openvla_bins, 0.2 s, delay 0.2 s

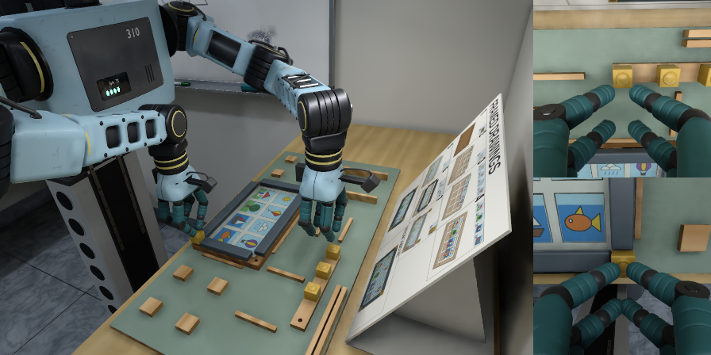R -159 97 716, 10 86 50, -47 48 -74, 4, tips 19 -9 131, 19 11 131, -19 5 130, -19 -6 130. L 105 91 644, 9 86 50, -49 48 -73, 11, tips 19 14 131, 19 -14 131, -19 -14 131, -19 13 131. Base. Camera 492, -9 -86 -50

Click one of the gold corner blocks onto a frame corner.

128 128 128 128 128 128 0 128 128 128 128 128 128 128 128 128 128 128 128 128 128 128 128 128 128 26 128 128 128 128 128 128 128 128 128 128 128 128 128 128 128
